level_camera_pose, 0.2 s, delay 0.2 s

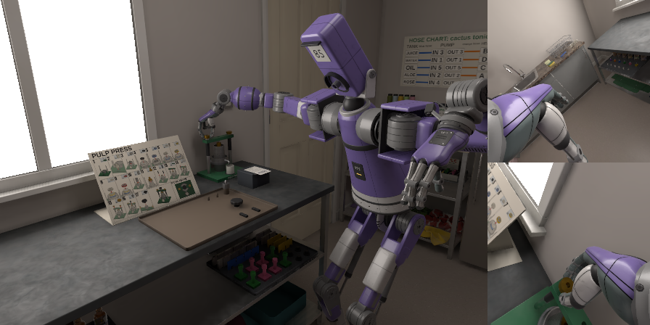R -201 384 1764, 1 100 1, -96 1 29, 26, tips 15 26 124, 24 68 126, 6 66 125, -10 40 65. L 370 289 686, 0 100 0, 84 0 55, 96, tips 15 12 123, 21 -106 124, 4 -106 125, -13 -107 122. Base. Camera 611, -1 29 96, 100 3 0
R450596691501600501404501529026t500500500i500500500m500500500r500500500 L593572422500600500584500555096t500500500i500500500m500500500r500500500 B500500500

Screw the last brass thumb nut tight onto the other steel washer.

R449596691500600500415500552008t501515496i499492498m500494498r500500499
